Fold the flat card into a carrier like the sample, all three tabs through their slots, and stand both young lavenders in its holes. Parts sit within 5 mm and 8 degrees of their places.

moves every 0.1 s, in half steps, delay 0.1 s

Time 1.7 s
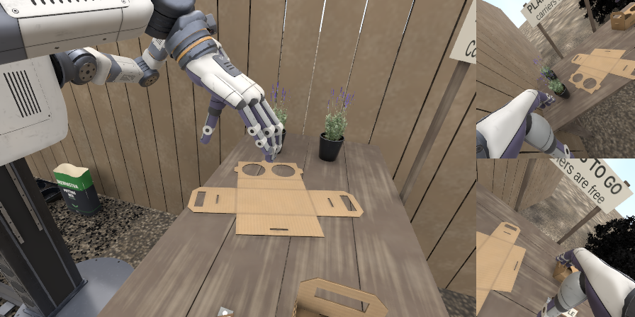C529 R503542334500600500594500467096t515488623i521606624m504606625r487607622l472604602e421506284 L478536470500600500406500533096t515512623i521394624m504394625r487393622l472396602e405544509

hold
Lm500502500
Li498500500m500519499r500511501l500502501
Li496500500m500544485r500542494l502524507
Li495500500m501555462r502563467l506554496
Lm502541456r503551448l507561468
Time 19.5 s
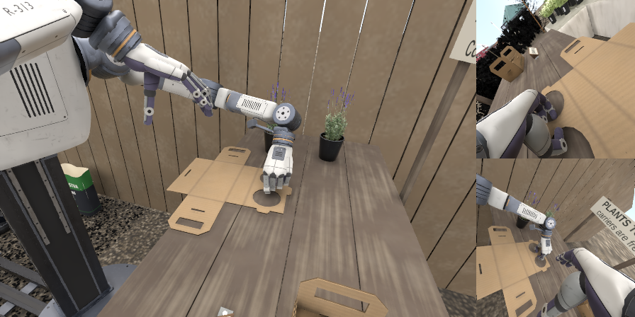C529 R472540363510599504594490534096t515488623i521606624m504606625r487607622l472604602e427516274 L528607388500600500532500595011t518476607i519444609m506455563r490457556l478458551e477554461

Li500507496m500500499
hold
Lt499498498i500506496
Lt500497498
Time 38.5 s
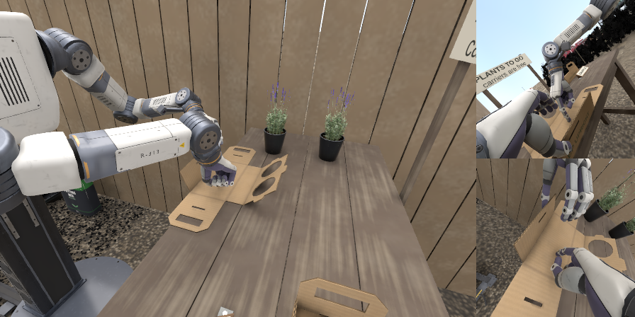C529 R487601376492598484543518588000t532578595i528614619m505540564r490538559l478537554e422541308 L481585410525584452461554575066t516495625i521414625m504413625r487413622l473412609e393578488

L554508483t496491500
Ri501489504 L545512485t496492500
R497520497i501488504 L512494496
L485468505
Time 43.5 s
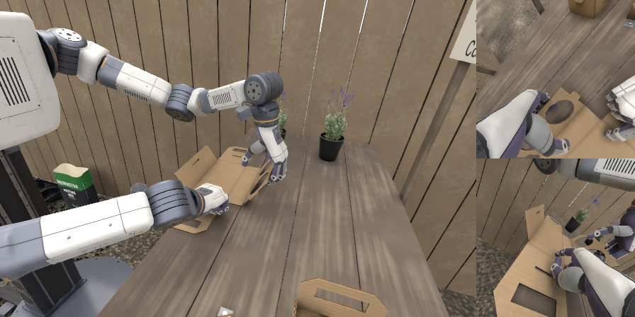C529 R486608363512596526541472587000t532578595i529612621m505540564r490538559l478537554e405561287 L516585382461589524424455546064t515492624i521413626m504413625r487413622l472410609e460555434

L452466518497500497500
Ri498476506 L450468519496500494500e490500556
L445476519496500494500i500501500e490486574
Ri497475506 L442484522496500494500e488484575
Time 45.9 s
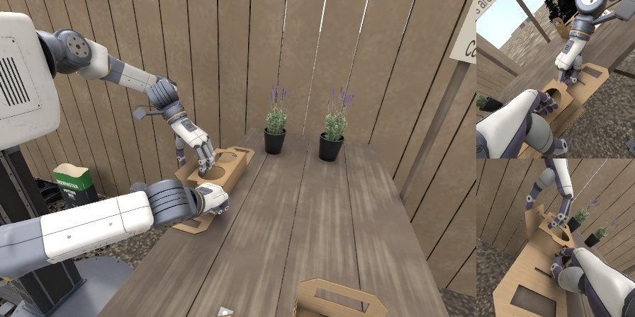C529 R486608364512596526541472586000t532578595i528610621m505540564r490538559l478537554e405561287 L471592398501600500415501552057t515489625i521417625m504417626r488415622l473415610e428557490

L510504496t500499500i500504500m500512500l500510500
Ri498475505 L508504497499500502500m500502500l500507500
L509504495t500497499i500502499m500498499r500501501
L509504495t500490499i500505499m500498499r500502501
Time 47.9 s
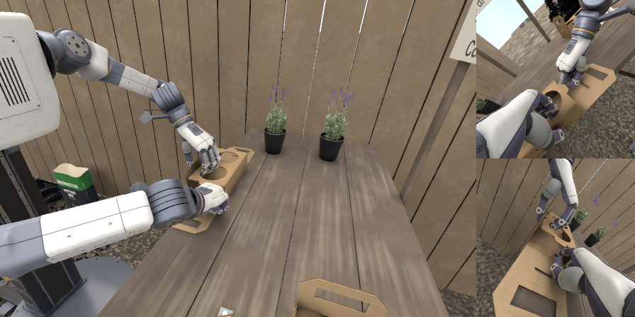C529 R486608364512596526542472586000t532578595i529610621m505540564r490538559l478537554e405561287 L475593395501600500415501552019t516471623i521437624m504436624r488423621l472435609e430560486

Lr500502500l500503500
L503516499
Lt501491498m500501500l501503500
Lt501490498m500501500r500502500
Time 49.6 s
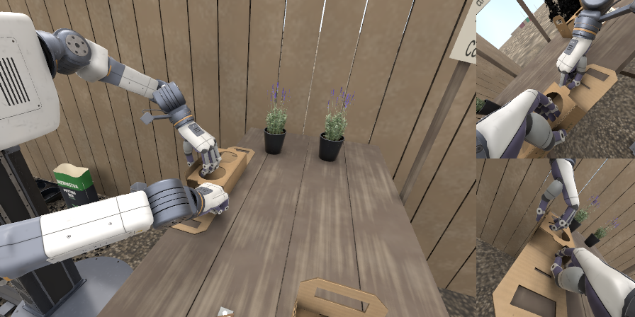C529 R486608364512596526542472586000t532578595i529610621m505540564r490538559l478537554e405561287 L476593395501600500415500552023t516475624i521437625m504437625r488427621l473441609e430561485

Lt500491498i500503499m500501499r500501500
Lt500488498i500504499m500502499
hold
Lt501483495i500505498m500503499r500502500
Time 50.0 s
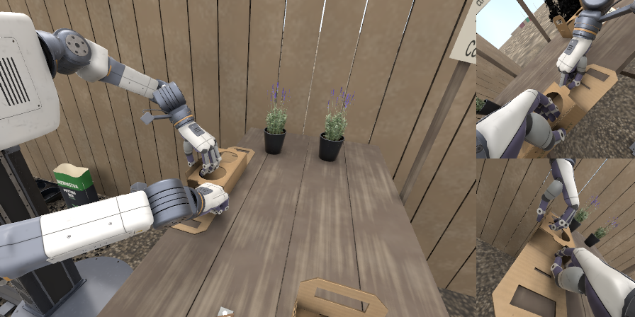C529 R486608364512596526542472586000t532578595i529610621m505540564r490538559l478537554e405561287 L476593395501600500415500552018t516473624i521441624m504439624r488428621l473440609e430561485

L507504498t501481494i500505498m500503499
Ri498475505 L507502498t501480494i500506499m500504499r500502500l500501500
Lr500502500
Lr500502500l499502500
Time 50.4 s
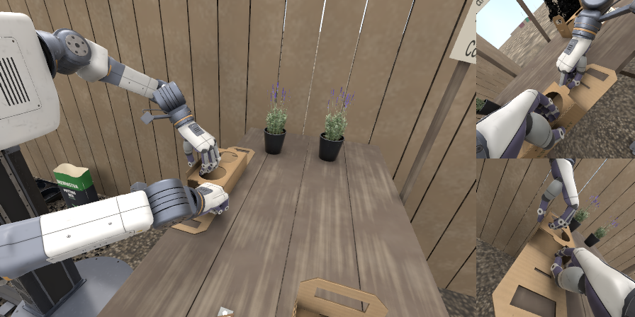C529 R487608364512596526542472586000t532578595i529610621m505540564r490538559l478537554e405561287 L476593395500600501415500552012t516470624i521443624m504442623r488430621l473440609e430561485

Li499505498m500501500r500502500l499503500
Lr500502500
Ri497475506 Lt501483495l500502500
Lt501484495i500503499r500502500
L505502498
L503504497t500485495
R497524492i498476505 L503504499t500486496i500503499r500502500
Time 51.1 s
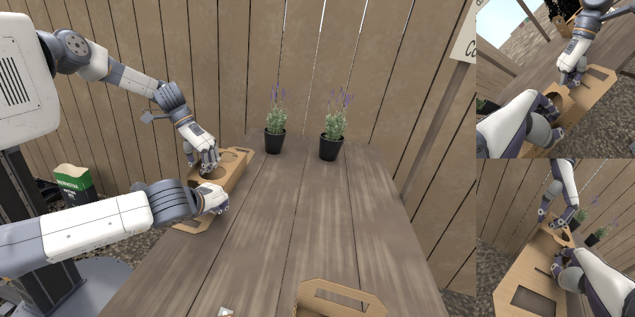C529 R486608364512596526542472586000t532578595i529610622m505540564r490538559l478537554e405561287 L476593395500600501415500552011t516470624i520444624m504443623r488434621l473441609e430561485

R495514491490504504500 Lt500487496m500500501
R495504491 L503502499i500503499
R496498494492502503500 Lt500488497m500499500
R497490492i498478503 Lt500489497
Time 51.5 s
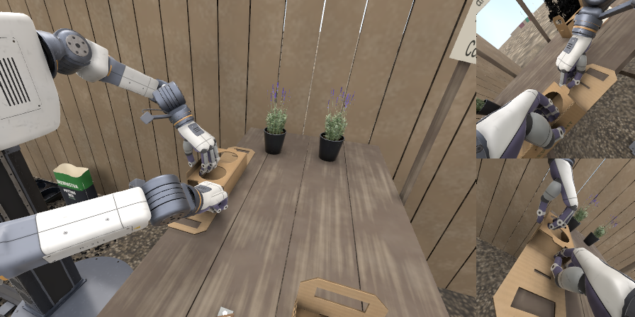C529 R486606363512596524544473586000t532578595i528603624m505540564r490538559l478537554e404560285 L476593395500600501415500552012t516469624i520443624m504443624r488434622l472441609e430560486

R491474473492500503500 Lt500490497i500502499
R485458455492500503500i499489501 L503502499
R484442455490500504500i500504500 Lt500488497i500505499m500501500l500502500
R484436466486500507500i501515498 Lt500487496i500507498m500502500r500502499
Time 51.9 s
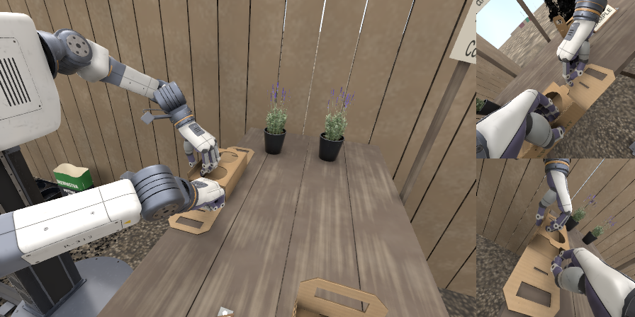C529 R483598356510598519544478587000t532578595i527587626m505540564r490538559l478537554e403555278 L477593394500600501415500552012t516469624i521442624m504442624r488434622l472441609e430560485

R485430477481500510500i501517497e516432476 Lt500486496l501502500
R488430487480500512500i501513497 Lt500488497
R494432498481500510500i501510497 Lt500490498i500504499r500501500
R497444507484500509500i501507498 Lt500492498i500503499m500499500
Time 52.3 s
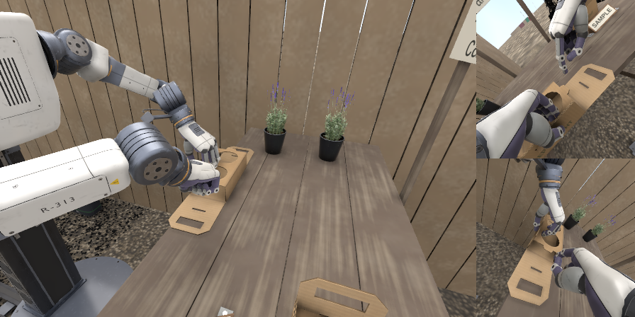C529 R480585352504600508546491589000t532578595i528604623m505540564r490538559l478537554e406544275 L476593395500600501415500552011t516468624i521443624m504443624r488434621l472442610e430560485

R499462508489500506500 Lt499494498i500502499
R500478504491500505500 Lt499497499i500501500m500499501r500501500
Lt499498500
R500498500 Lt499497499i500503499
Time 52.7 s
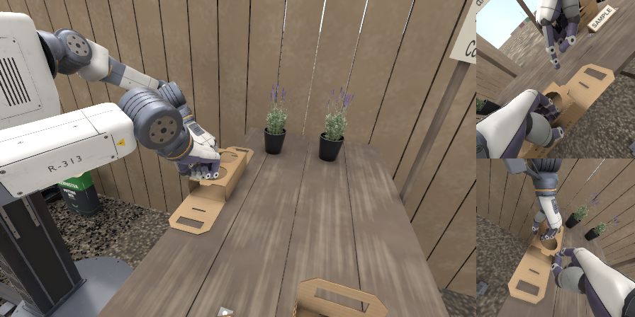C529 R480578353500600500546500589000t532578595i529610622m505540564r490538559l478537554e410537277 L476593395500600500415500552013t516469624i521441625m504441625r488434622l472442610e430560485

Lt499496499i500503499m500501500l501502499
Lt499497499i500502500
Li500501500
Lt499498500
Ll500500501
L496502500500502500500t500493498i500505498
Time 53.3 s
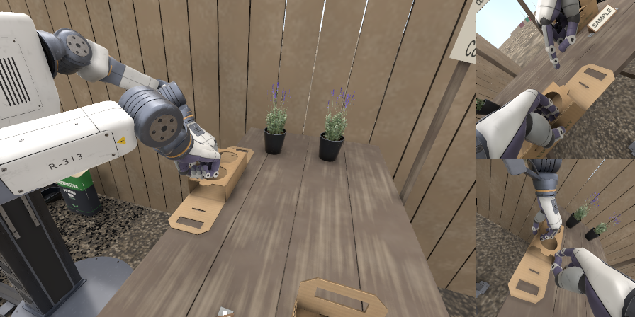C529 R480578353500600500546500589000t532578595i529610622m505540564r490538559l478537554e410536277 L476593394500600500415500552013t516470625i521442625m504442625r488434622l473444609e430560486

L487502501500504500500t501488496i500507497m500502499
L487502501t501485496i499509497m500503499r500502499
L493502502t501486496
hold
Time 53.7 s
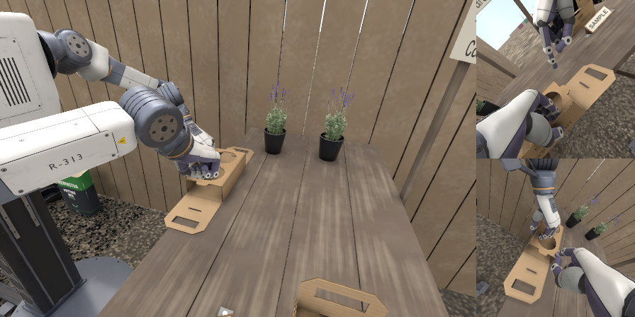C529 R480578353500600500546500589000t532578595i529610622m505540564r490538559l478537554e410536277 L475593395500600501416500554010t516468624i521443625m504443625r488434622l473444610e430560486

Li500509497
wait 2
L500500500t500491498i500506498m500501500r500501500
L500496500t500498500i500501500m500501500
L500494500t500501500i500498500m500498500r500498500l500498500
L500494500t500503500i500496500m500496500r500496500
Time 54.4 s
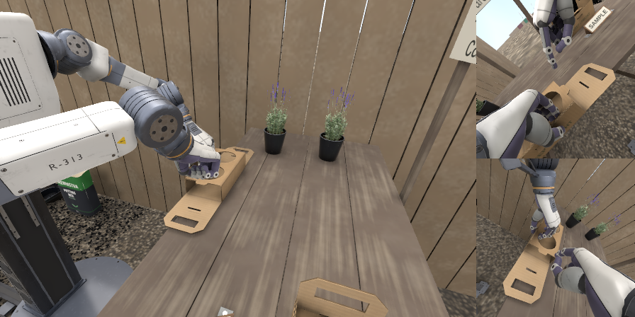C529 R480578353500600500546500589000t532578595i529610622m505540564r490538559l478537554e410536277 L474593395500600500416500554012t516469625i521442625m504443625r488434622l473444610e430560487

L500496500t500506500i500492500m500490500r500494500l500494500
L500494500t500517500i500481500m500486500r500483500l499481500
L500490500t500513500i500484500m500485500r500488500l500479500
L500486500t499508499i500490500m500489500r500496500l500485500
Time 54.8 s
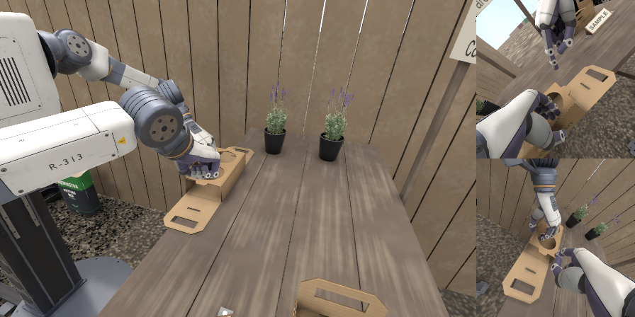C529 R480578353500600500546500589000t532578595i529610622m505540564r490538559l478537554e410536277 L474592395500600500416500554035t516480625i521428625m504431625r488422622l472431610e430559487

L500478500l500493499
L500468500
L501458498
L500454500
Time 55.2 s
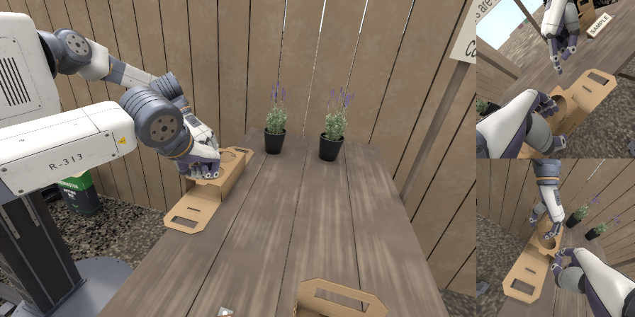C529 R480578353500600500546500589000t532578595i529610622m505540564r490538559l478537554e410536277 L474586395500600500416500554046t515484624i521423625m504423625r488422622l472420609e431558486

L500452500
L500454500
L500470500
hold
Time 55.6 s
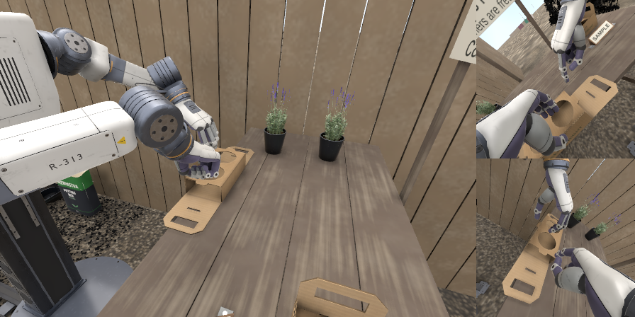C529 R480578353500600500546500589000t532578595i529610622m505540564r490538559l478537554e410536277 L474577395500600500416500554046t515484624i521423625m504423625r488422622l472420609e435556485

hold
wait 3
L498498499
hold
hold
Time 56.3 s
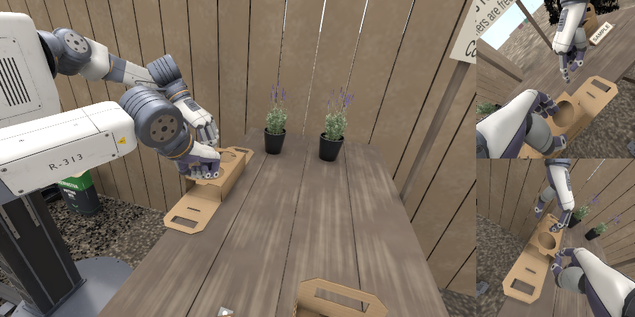C529 R480578353500600500546500589000t532578595i529610622m505540564r490538559l478537554e410536277 L474576395500600500416500554046t515484624i521423625m504423625r488422622l472420609e435555485

hold
B497500505
B487499519
B474499537
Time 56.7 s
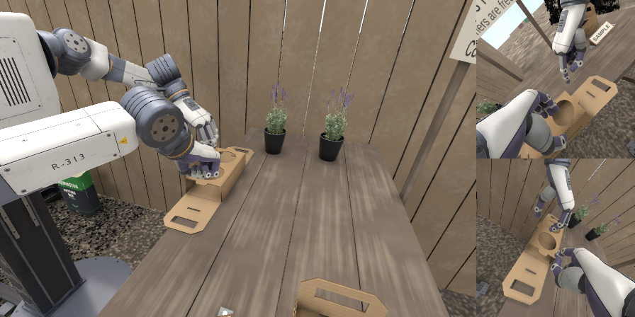C529 R480579354500600500545500589000t532578595i529610622m505540564r490538559l478537554e410536278 L473576396500600500415500553046t515484624i521423625m504423625r488422622l472420609e435555485

B466500547
B467500546
B477500533
hold
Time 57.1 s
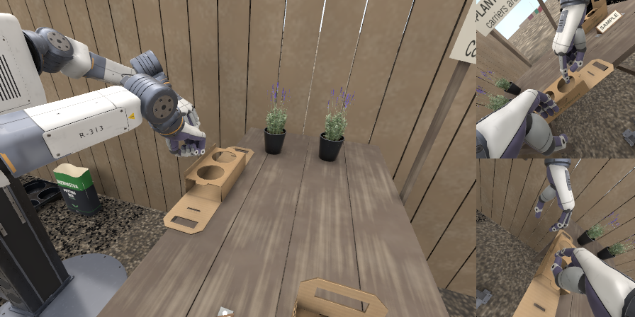C529 R468577378500600499532501595000t532578595i529610622m505540564r490538559l478537554e411536291 L456575419500600499409501541046t515484624i521423625m504423625r488422622l472420609e409555500

hold
hold
hold
hold
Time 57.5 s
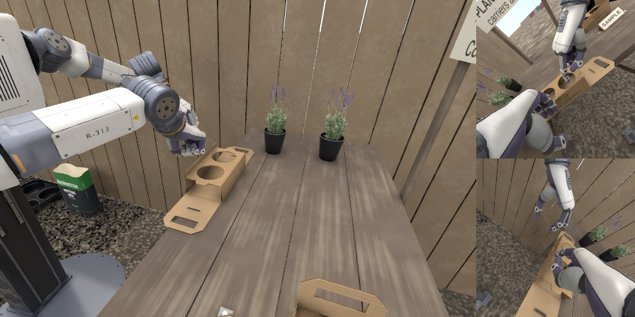C529 R469579378500600500532500595000t532578595i529610622m505540564r490538559l478537554e411536293 L457576419500600500408500540046t515484624i521423625m504423625r488422622l472420609e404555502

hold
hold
hold
hold
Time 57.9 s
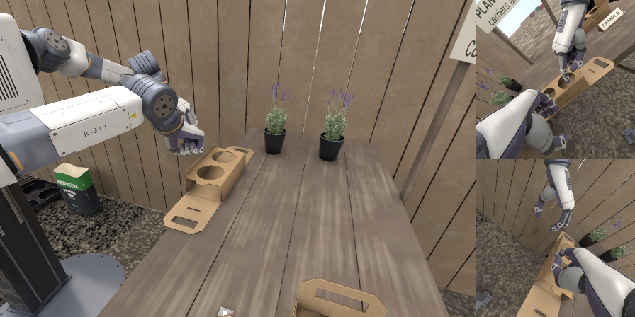C529 R469578378500600500532500595000t532578595i529610622m505540564r490538559l478537554e411536293 L457576419500600500408500540046t515484624i521423625m504423625r488422622l472420609e405555502

hold
L501500503500502500500
L518500514496514494500
L539500526492528488500
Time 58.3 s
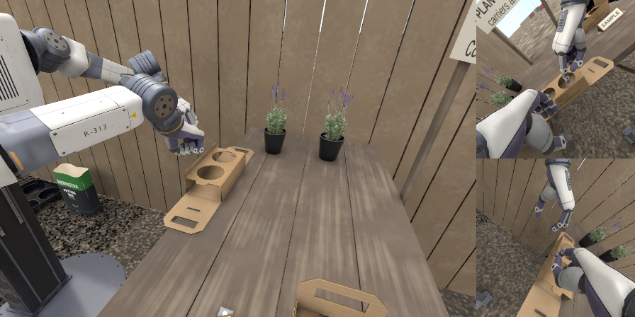C529 R469578378500600500532500595000t532578595i529610622m505540564r490538559l478537554e411536293 L457576419500600500409500542046t515484624i521423625m504423625r488422622l472420609e404555502

L548498536491534486500
L547498538491534486500
L548498536489534485500
L550498537487534484500
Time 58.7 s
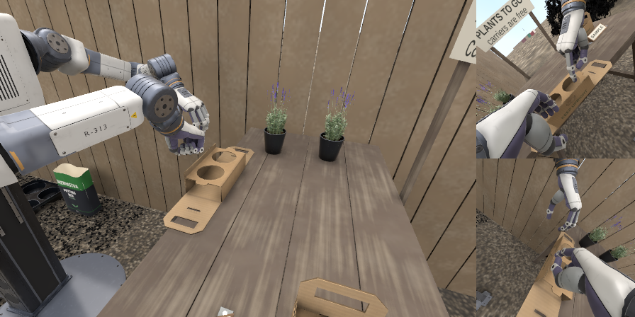C529 R469578379500600500532500595000t532578595i529610622m505540564r490538559l478537554e411536293 L468576427510599491424514564046t515484624i521423625m504423625r488422622l472420609e395545512

L550498537486534486500
R504500501497502501500 L550500537487534489500
R521498513492510503500 L551502540485534488500
R542498523487520506500 L550506541484534487500
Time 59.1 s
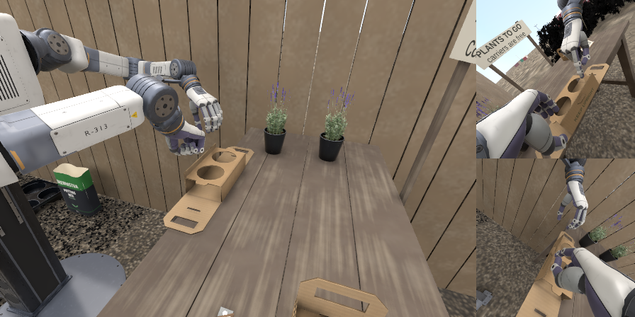C529 R469578379499600498533502594000t532578595i529610622m505540564r490538559l478537554e411536293 L477575433515597480441525577046t515484624i521423625m504423625r488422622l472420609e394543513

R552500531482524508500 L543524554480526486500
R555498530481524510500 L534544565474520483500
R549498528482522508500 L524560570472510483500
R541498523484520507500 L516560562475504486500
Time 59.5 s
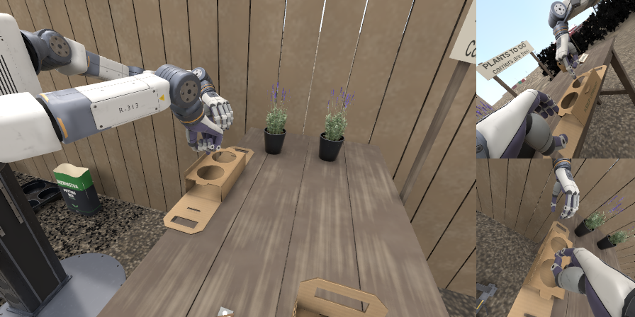C529 R480578384492599487548515587000t532578595i529610622m505540564r490538559l478537554e417531307 L486581445520590461458543580046t515484624i521423625m504423625r488422622l472420609e393552510

R528498516490514504500 L509546542484502491500
R517498507495508502500 L506526524491500494500
L503510510497500497500
hold
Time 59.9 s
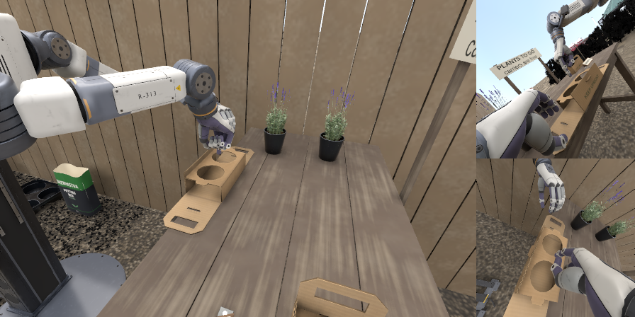C529 R485578387487597482554523581000t532578595i529610622m505540564r490538559l478537554e420527319 L488590453525584451462555574046t515484624i521423625m504423625r488422622l472420609e390562505

hold
R501500503
hold
R500500500
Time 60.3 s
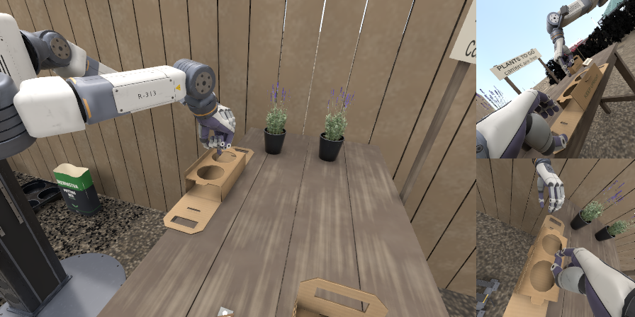C529 R485578387487597482554522581000t532578595i529610622m505540564r490538559l478537554e420527319 L488589453525584451462555575046t515484624i521423625m504423625r488422622l472420609e390562505

hold
hold
R500516500 L506526500
R499532502500502500500 L511550500
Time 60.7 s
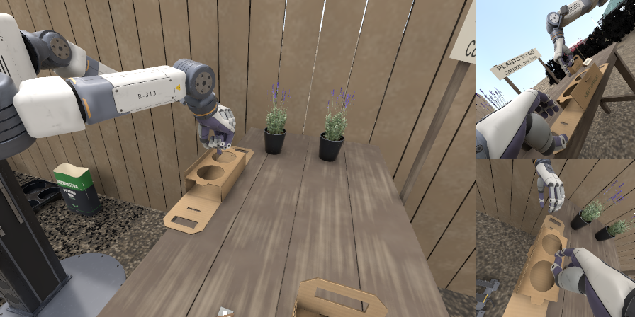C529 R485578387487597482554522581000t532578595i529610622m505540564r490538559l478537554e420527319 L488590453525584452462554575046t515484624i521423625m504423625r488422622l472420609e390562506

R499540502 L510544497
R498538499 L506522500
R497530497 L506528500
R495522496 L512546496
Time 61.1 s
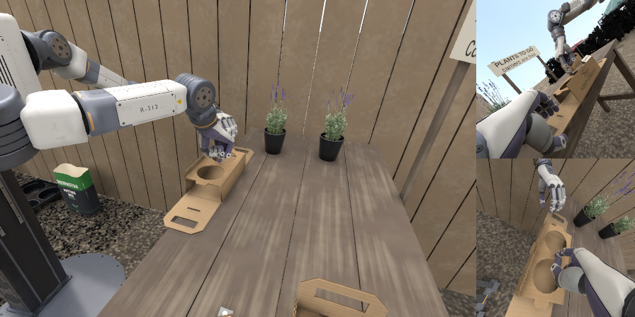C529 R484586387487597482555522580000t532578595i529610622m505540564r490538559l478537554e419532319 L490598453525584451462555575046t515484624i521423625m504423625r488422622l472420609e392567501

R496518494 L528542483500502500500
R497522492e499500491 L542518471
Ri500499500e500498496 L532470478
R498518495i500499500 L517430490
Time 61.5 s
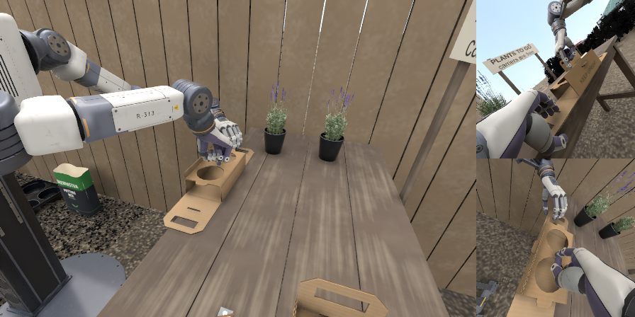C529 R484587386489598484555520581000t532578595i530613620m505540564r490538559l478537554e419532317 L496602448524584451463555575047t515484624i521423625m504423625r488422622l472420609e398570495

L505406487
Ri499496501 L499404470e502464527
Ri500495502 L495416453t500498501e502466522
L490432444
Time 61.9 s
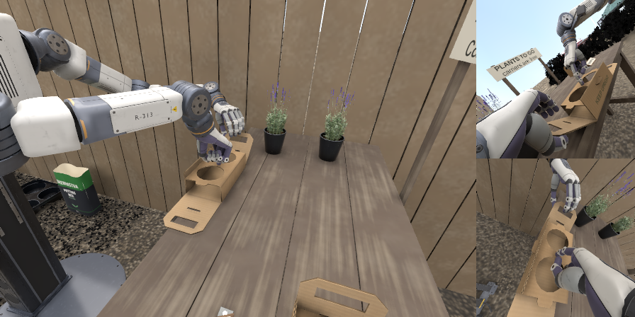C529 R484587386489598484556519581000t532578595i529613620m505540564r490538559l478537554e419532316 L496584444525584452463554575048t515485624i521423625m504423625r488422622l472420609e399564500

L488452444
Ri500494502 L488466448t500497500
L489480457t500497500
Ri499493503 L489490463
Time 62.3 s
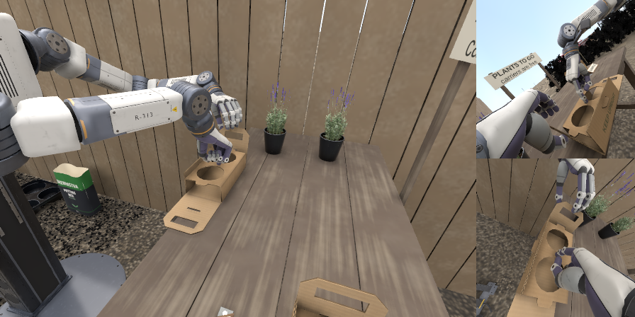C529 R484587386489598485556519581000t532578595i529612620m505540564r490538559l478537554e419532316 L493574433525584451463554575047t515485625i521423625m504423625r488422622l472420609e400560502

L490496470t500497499
Ri499493503 L493498474
Ri500492503 L494500476t501498499
L494500478
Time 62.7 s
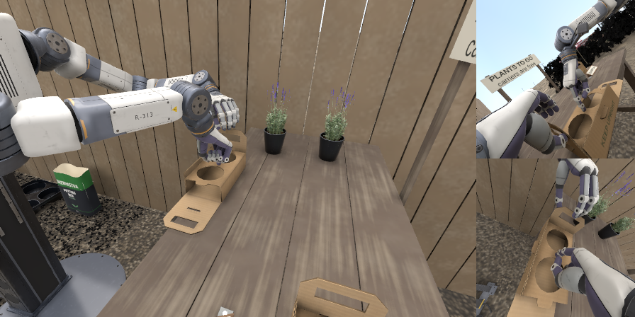C529 R484587386489598485556519581000t532578595i529612621m505540564r490538559l478537554e419532316 L491573427525584451463554575046t514483624i521423625m504423625r488422622l472420609e400561501

Ri500492503 L497502486t502498500
Ri500492503 L500502496t504496500
R500514496i500493502 L505498521t505495500
R501510498 L506490545t506494500
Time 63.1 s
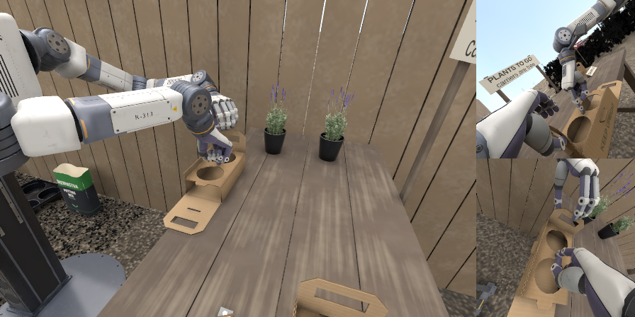C529 R484587386489598485556519581000t532578595i529610621m505540564r490538559l478537554e419532316 L490573425525584451463554575048t512486624i521423625m504423625r488422622l472420609e400561501

R503500503 L490470556t504497500e479468532
R504490506 L476456551t500501500
R503474503 L478466528t498502500
R500458500i499500500 L490484509t498502500
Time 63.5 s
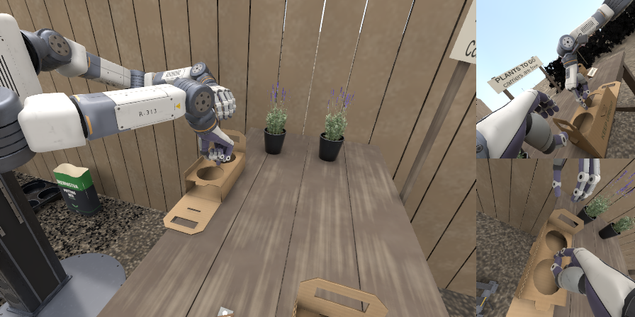C529 R485585387488598482555522581000t532578595i529604623m505540564r490538559l478537554e420530319 L487566436525584451463555575044t516482624i521423625m504423625r488422622l472420609e395554508

R500442500i500505499
R500438500i500506498
R500458500
R500484500 L500502500
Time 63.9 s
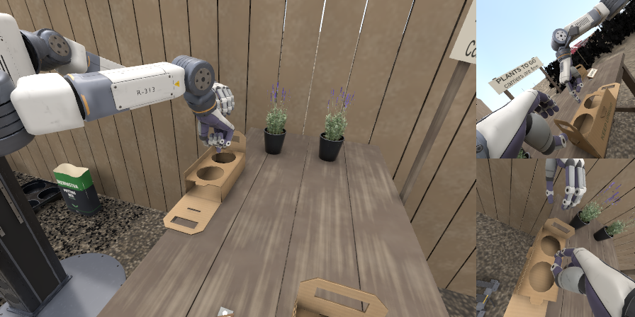C529 R485574387487598482555522580000t532578595i529609622m505540564r490538559l478537554e420526319 L487565436524584451463555575045t515483624i521423625m504423625r488422622l472420609e395554508

hold
hold
hold
Rt500498502
Rt499485515i499499501m500499512
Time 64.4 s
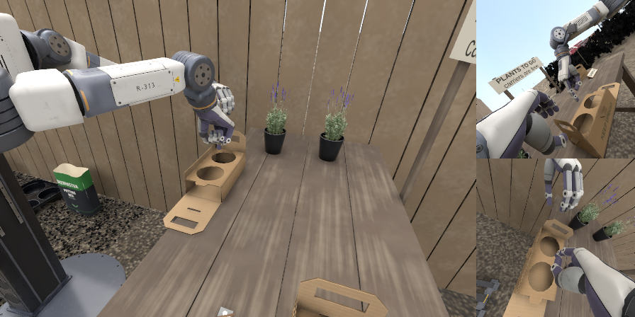C529 R485574387487597482555522580000t532578595i529610621m505540564r490538559l478537554e420525319 L487566436524584451463555575045t515483624i521423625m504423625r488422622l472420609e395554508

Rt493453531i497498502m500510540r500500502l501500501
Rt488426528i496497503m500541557r500501504
Rt487433515i496497502m501564546r500502506l501501504
Rt488452499m501556521
